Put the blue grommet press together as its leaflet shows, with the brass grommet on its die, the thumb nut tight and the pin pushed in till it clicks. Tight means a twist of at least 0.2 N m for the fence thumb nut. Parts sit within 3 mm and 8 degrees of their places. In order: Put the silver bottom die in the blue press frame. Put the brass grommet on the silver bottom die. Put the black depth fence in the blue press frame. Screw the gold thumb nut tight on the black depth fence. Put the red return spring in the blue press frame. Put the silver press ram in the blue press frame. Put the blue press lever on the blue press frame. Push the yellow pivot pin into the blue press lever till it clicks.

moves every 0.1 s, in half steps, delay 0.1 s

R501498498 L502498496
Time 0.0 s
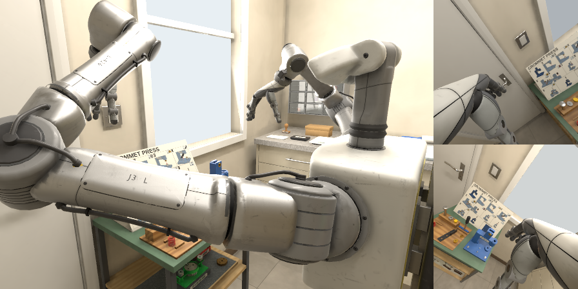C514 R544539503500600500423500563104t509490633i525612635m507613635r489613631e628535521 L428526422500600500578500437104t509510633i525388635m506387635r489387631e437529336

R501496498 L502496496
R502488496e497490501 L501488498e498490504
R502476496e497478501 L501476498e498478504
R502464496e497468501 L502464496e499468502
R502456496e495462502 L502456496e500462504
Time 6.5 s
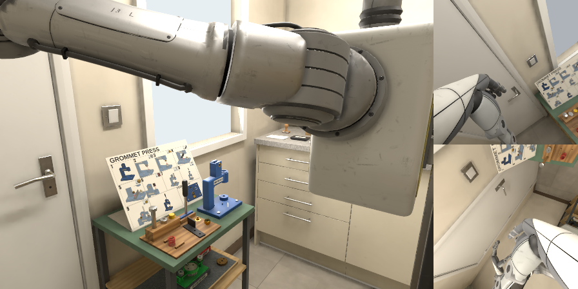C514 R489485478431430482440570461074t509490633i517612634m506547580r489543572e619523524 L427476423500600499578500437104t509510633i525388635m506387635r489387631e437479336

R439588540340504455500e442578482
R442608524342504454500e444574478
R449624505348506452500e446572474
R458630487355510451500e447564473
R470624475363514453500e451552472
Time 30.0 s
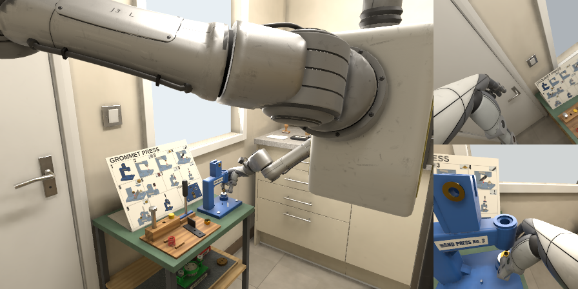C514 R507628538452585480458498591006t517535623i519567624m507548570r489546562e622549515 L428476422500600500578500437104t509510633i525388635m506387635r489387631e437479336

R501498498t500504499m500500502r500499502
Rt500504499i500497499m500500502
hold
hold
hold
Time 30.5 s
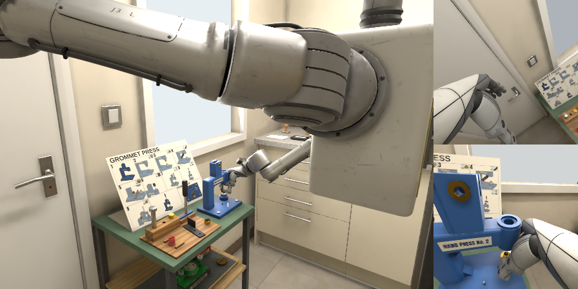C514 R507628538452585480459498591006t517535623i519566624m507548573r489545564e621549515 L428476422500600500578500437104t509510633i525388635m506387635r489387631e437479336

R499498497
hold
hold
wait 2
R504498497499498497500
hold
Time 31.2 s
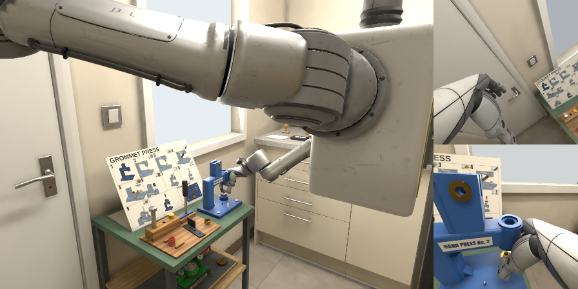C514 R506628538452586480458498591006t517535623i519567624m507548573r489545564e621549515 L428476422500600500578500437104t509510633i525388635m506387635r489387631e437479336

R503498499499500497500
R503500499
R501502498
R501506498501500498500
R501508498
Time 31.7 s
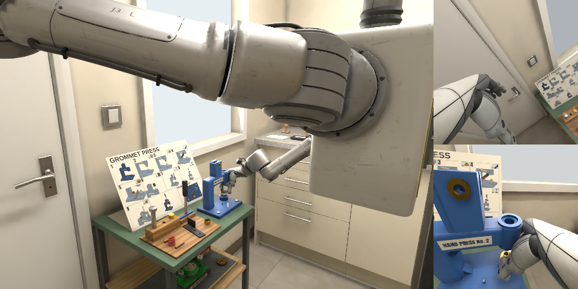C514 R507629538454586479458499591006t517535623i519567624m507548573r489545564e620548515 L428476422500600500578500437104t509510633i525388635m506387635r489387631e437479336

hold
hold
hold
R502494496
R501488498
R501486498
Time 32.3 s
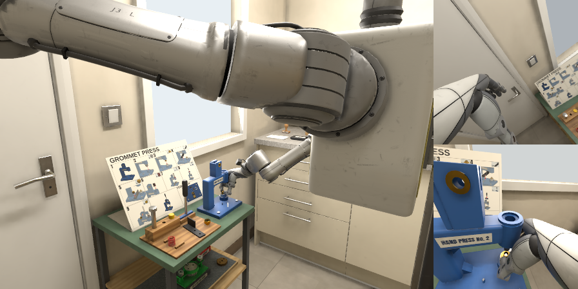C514 R507629538454587480458499591006t517535623i519567624m507548573r489545564e620549515 L428476422500600500578500437104t509510633i525388635m506387635r489387631e437479336

R501488498
R501492498
hold
hold
R501500498
R500504500
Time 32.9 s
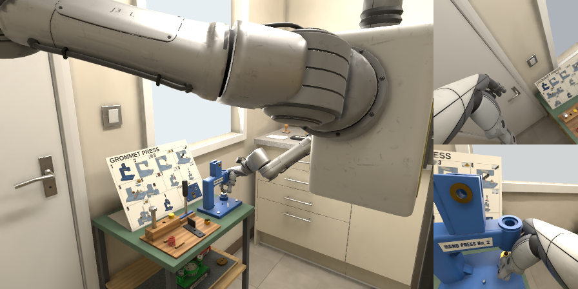C514 R507627538454587480458499591006t517535623i519567624m507548573r489545564e620547516 L428476422500600500578500437104t509510633i525388635m506387635r489387631e437479336

R502504501
R502502501
hold
R501500498
R499500497
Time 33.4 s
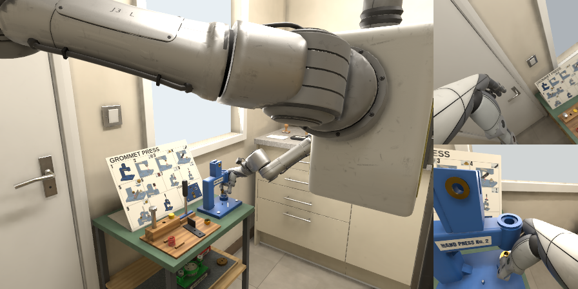C514 R507629538454587480458499591006t517535623i519567624m507548573r489545564e620548515 L428476422500600500578500437104t509510633i525388635m506387635r489387631e437479336

hold
R500498496
hold
R502500496
R504500497
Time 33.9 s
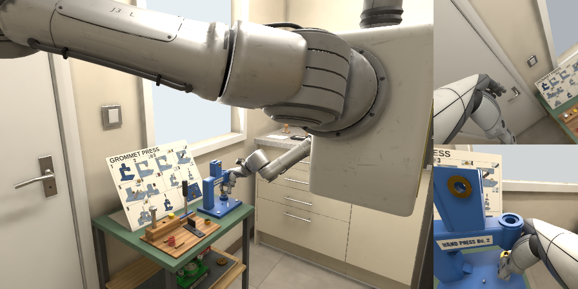C514 R506629538454587480458499591006t517535623i519567624m507548573r489545564e620548515 L428476422500600500578500437104t509510633i525388635m506387635r489387631e437479336

hold
R503498499
R502500501
R500500500
R499500497
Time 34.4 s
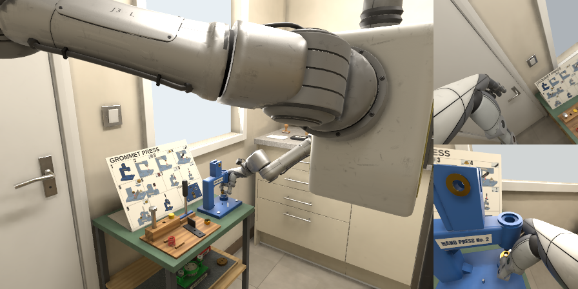C514 R507629538454587480458499591006t517535623i519566624m507548573r489545564e620549515 L428476422500600500578500437104t509510633i525388635m506387635r489387631e437479336

hold
hold
hold
R501500498
hold
R501500498
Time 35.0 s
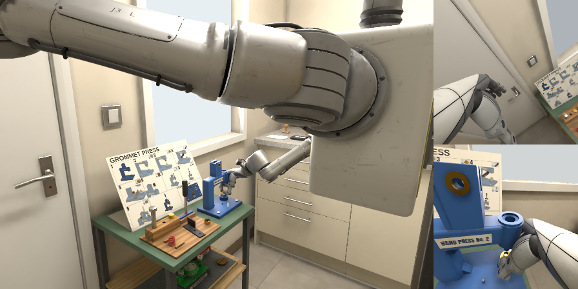C514 R507630538454587480458499591006t517535623i519567624m507548573r489545564e620549515 L428476422500600500578500437104t509510633i525388635m506387635r489387631e437479336

hold
hold
Rt500502499i500498499
Rt500500501i500499500
Rt500499500i500501500
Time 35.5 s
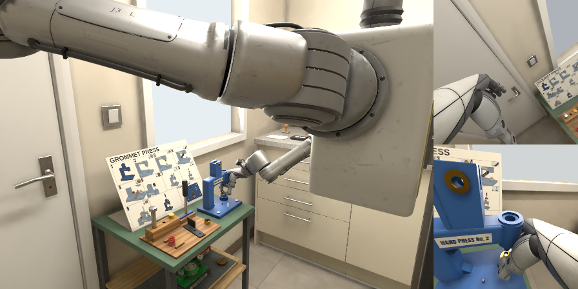C514 R507630538454587480458499591006t517535622i518567624m507548573r489545564e620549515 L428476422500600500578500437104t509510633i525388635m506387635r489387631e437479336

hold
Rt500498500i500502500
Rt500498500i500502500
Rt499493500i499505500
Rt498490500i499506500m500499503r500499503
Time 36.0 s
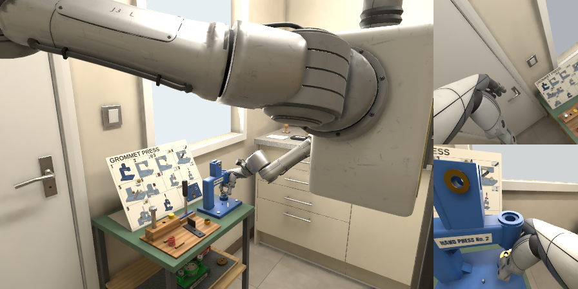C514 R507630538454587480458499591009t517534622i518569624m507548573r489545564e620549515 L427476422500600500578500437104t509510633i525388635m506387635r489387631e437479336

Rt498491500m500499505r500499505
Rt500497500m500500505r500499505
R504492500t500501500
R510480502i500500499m500500502r500500502
R526476501499504502500t500502500
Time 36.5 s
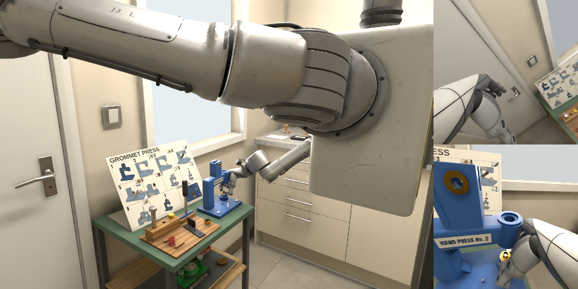C514 R507629538454587480458499591019t516526622i518574624m507547579r489543570e620549515 L427476422500600499578500437104t509510633i525388635m506387635r489387631e437479336

R547484498499512502500e539490496
R560494484500520504500e546506486
R557496467502526505500e548520478
R539498454501530507500e534532474
R518498453501530507500
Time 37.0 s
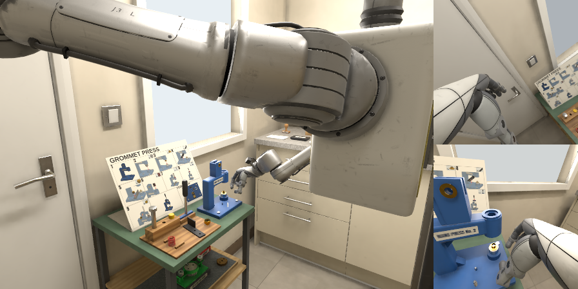C514 R519626534449585488473498596018t516527622i518574623m507547580r489543571e631548513 L428476422500600500578500437104t509510633i525388635m506387635r489387631e437479336

R505498456500526504500
R505500461500518504500
R507500470501510503500
R505500485
hold
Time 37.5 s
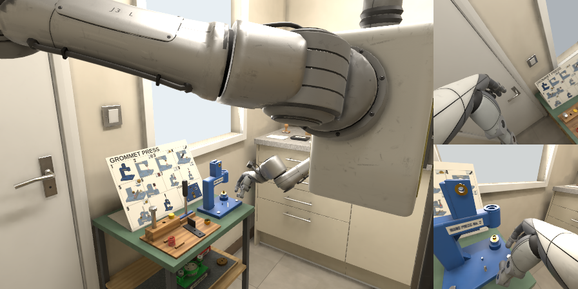C514 R521626526444583497490497599017t516527622i518574623m507547580r489543571e635556507 L427476422500600499578500437104t509510633i525388635m506387635r489387631e437479336

hold
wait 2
Ri500500501
Rt499498503i499505505
Rt497488510i498516511
Rt495474512i499529511
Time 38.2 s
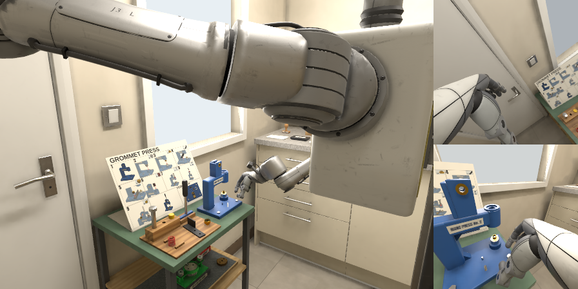C514 R521626526445583497490497599021t515525625i517578628m507547580r489543571e634556507 L428476422500600500578500437104t509510633i525388635m506387635r489387631e437479336

Rt494470507i500529505
Rt496477500
Ri500507498
Rt499495499i500503499
hold
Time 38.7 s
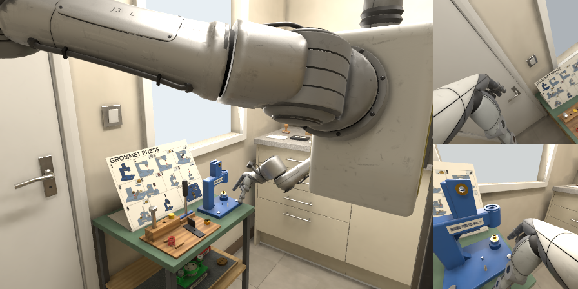C514 R521626526445583497490497599072t509491633i516611635m507547580r489543571e634556507 L428476422500600500578500437104t509510633i525388635m506387635r489387631e437479336

R500498496t500504501i500498501
R492494483499506502500t501508501i500494501
R480492466501514503500t501510500i500491501
R467490449503522504500t502510500i500491500e455550479
R456488435502526505500t501509500e438562471
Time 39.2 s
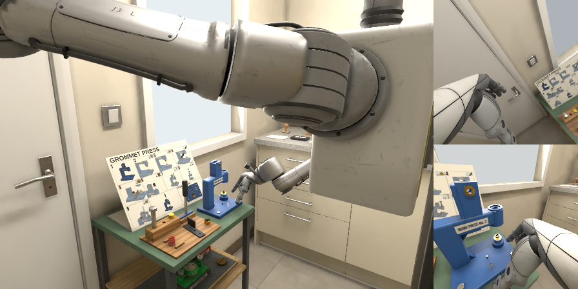C514 R519625521443582501497497600058t510500634i516601637m507547580r489543571e633560506 L428476422500600499578500437104t509510633i525388635m506387635r489387631e437479336

R450488428501528507500t501510500i500498498e428570461
R451490426500528504500t502510500i500496499e422572454
R451490426500526504500t502510500i500493500e418568448
R450490423502526505500t501510500i500490500e412562443
R448492422502526505500t501509500i500490500e412562430
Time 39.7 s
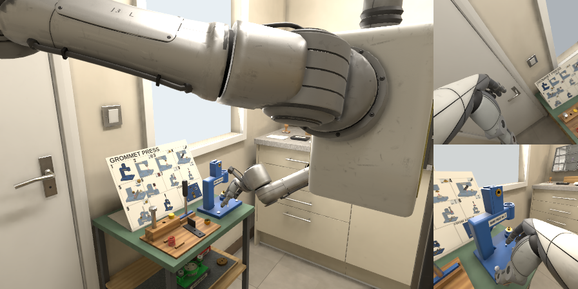C514 R506623504441579515521497598038t513515634i516592636m507547580r489543571e615576496 L427476422500600499578500437104t509510633i525388635m506387635r489387631e437479336

R449494425502526505500t501508500i500490500e416568405
R450498428502528505500t501507500i500490500e418570384
R451502430502530505500t501506500i500489500e418562373
R452508433501530507500t501508500i500489500e418544378
R455514441501530507500t501509500i500489500
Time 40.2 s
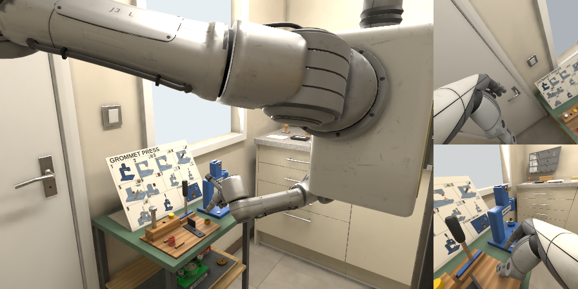C514 R492622485443577531545498589018t515527634i516575636m507547580r489543571e594594470 L427476422500600500578500437104t509510633i525388635m506387635r489387631e437479336

R459520452501530507500t500503500i500494500
R463522461502528505500t500503500i500496500
R474516475502524505500t500502499i501495499
R485508484500516504500t501509498i502489497m500500498r500500498
R496504494499508502500t500501500i500500499m499500500r500500501e482498476
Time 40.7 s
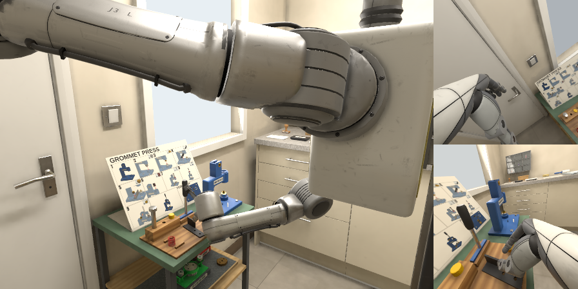C514 R482627476449573545566499575004t516535634i517564635m507547580r489543571e576596449 L427476422500600500578500437104t509510633i525388635m506387635r489387631e437479336

Rt500502500i500498500r500500501
Rt500497501i499506502m500500501
hold
hold
hold
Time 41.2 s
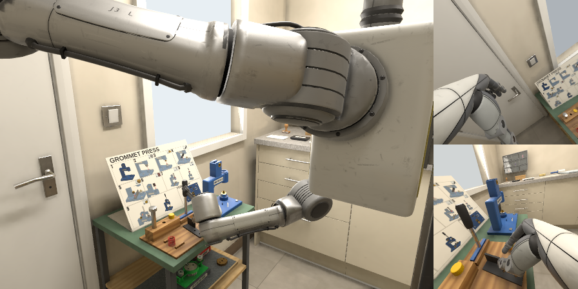C514 R482628475450573546567500574004t516536634i517565636m507547580r489543571e574596446 L427476422500600500578500437104t509510633i525388635m506387635r489387631e437479336

hold
R504498502
hold
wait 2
R497508507
R490518513
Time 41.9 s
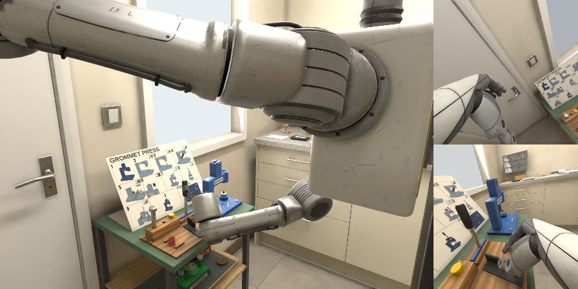C514 R482628475450573546567500574005t516536634i517566636m507547580r489543571e574596446 L427476422500600500578500437104t509510633i525388635m506387635r489387631e437479336

R487520514
R490516513
R493514510
R497510507
R499504502
